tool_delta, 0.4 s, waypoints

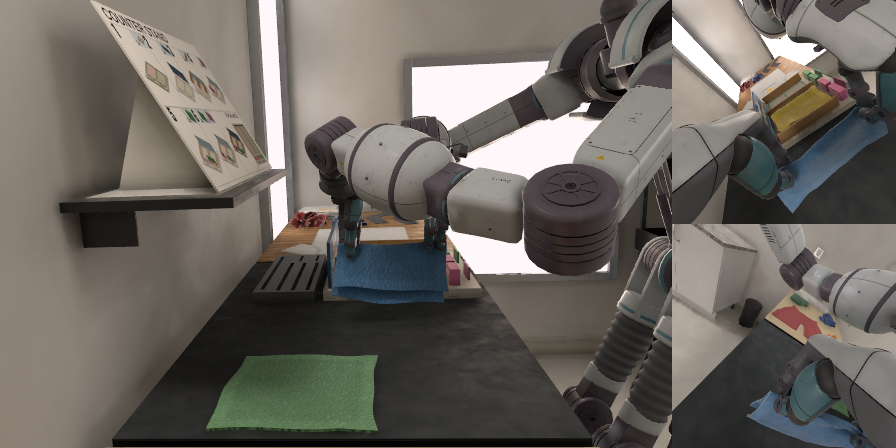R 201 250 1104, -1 100 -1, -7 -1 -100, 0, tips 22 41 153, 30 61 154, 6 60 153. L 21 255 1109, -1 100 1, -8 0 -100, 1, tips 22 -43 154, 30 -65 155, 6 -63 154. Base. Camera 434, -1 18 98, 100 4 0

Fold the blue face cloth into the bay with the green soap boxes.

R501486474499500501500t502517495i499488495m500498499 L498484474501501499499t501479493i499513495m501505497 B500500500
